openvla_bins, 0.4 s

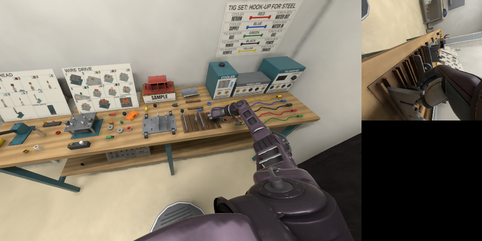R 207 -25 782, -9 9 99, -98 14 -10, 16, tips 12 25 104, 20 54 105, 5 53 105, -8 34 55, -18 33 50. Base. Head -19 50. Camera 637, 0 -64 -77

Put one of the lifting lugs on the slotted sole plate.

128 128 128 128 128 128 0 128 133 128 127 122 128 128 122 128 128 128 128 128 128 128 128 128 128 128 128
